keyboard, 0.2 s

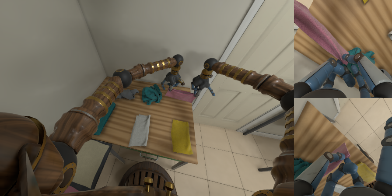R 427 636 601, 0 100 0, -24 0 -97, 3, tips 0 -4 175, 146 0 157, -1 19 179, 26 0 113. L 216 638 658, 0 100 0, -24 0 -97, 7, tips 0 10 178, -26 0 114, -2 -17 180, -55 0 179. Base. Head 11 49. Camera 1593, 0 76 65, 100 0 0

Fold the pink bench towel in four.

R> r9 x3 L> r9 x7
